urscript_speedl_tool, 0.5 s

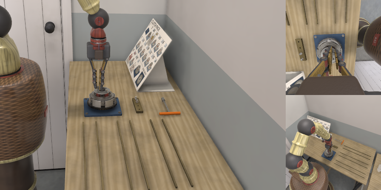R -154 597 1306, 0 100 -1, -98 0 -18, 8. Base. Camera 1544, 3 44 90, 100 -6 0

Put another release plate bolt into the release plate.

speedl(in_tool([0.000, -0.002, 0.010, 0.00, 0.00, 0.00]), a=5)
rq_move(255)
set_base([0.000, 0.000, 0.000])
